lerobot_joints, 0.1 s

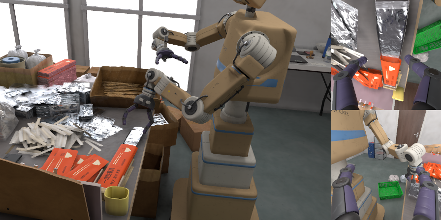R joints 49 34 -37 84 -84 46 112, 330 -94 288, -35 93 -7, 93 36 0, 126, tips 0 -74 146, 0 74 147. L joints 36 7 -51 87 8 -108 32, 458 180 69, 30 36 -89, -95 13 -27, 79, tips 0 48 146, 0 -48 146. Torso joints 503. Camera 291 1254 725, 3 -89 -46, -99 -7 7
{"right_j1.pos": 48.7, "right_j2.pos": 34.2, "right_j3.pos": -36.8, "right_j4.pos": 83.7, "right_j5.pos": -83.6, "right_j6.pos": 45.5, "right_j7.pos": 112.1, "right_grip.pos": 100, "right_thumb_x.pos": 0.0, "right_thumb_y.pos": -74.4, "right_thumb_z.pos": 146.1, "right_index_x.pos": 0.0, "right_index_y.pos": 73.6, "right_index_z.pos": 146.7, "left_j1.pos": 35.6, "left_j2.pos": 6.8, "left_j3.pos": -51.4, "left_j4.pos": 86.8, "left_j5.pos": 7.9, "left_j6.pos": -107.6, "left_j7.pos": 31.9, "left_grip.pos": 63, "left_thumb_x.pos": 0.0, "left_thumb_y.pos": 47.6, "left_thumb_z.pos": 145.8, "left_index_x.pos": 0.0, "left_index_y.pos": -48.0, "left_index_z.pos": 146.3, "t1.pos": 503.2}

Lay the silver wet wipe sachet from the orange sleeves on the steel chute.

{"right_j1.pos": 48.7, "right_j2.pos": 34.2, "right_j3.pos": -36.8, "right_j4.pos": 83.6, "right_j5.pos": -83.6, "right_j6.pos": 45.5, "right_j7.pos": 112.1, "right_grip.pos": 100, "right_thumb_x.pos": 0.0, "right_thumb_y.pos": -74.4, "right_thumb_z.pos": 146.1, "right_index_x.pos": 0.0, "right_index_y.pos": 73.6, "right_index_z.pos": 146.8, "left_j1.pos": 34.9, "left_j2.pos": 14.7, "left_j3.pos": -55.4, "left_j4.pos": 98.8, "left_j5.pos": 8.9, "left_j6.pos": -107.6, "left_j7.pos": 37.2, "left_grip.pos": 63, "left_thumb_x.pos": 0.0, "left_thumb_y.pos": 48.1, "left_thumb_z.pos": 145.7, "left_index_x.pos": 0.0, "left_index_y.pos": -47.9, "left_index_z.pos": 146.4, "t1.pos": 503.3}
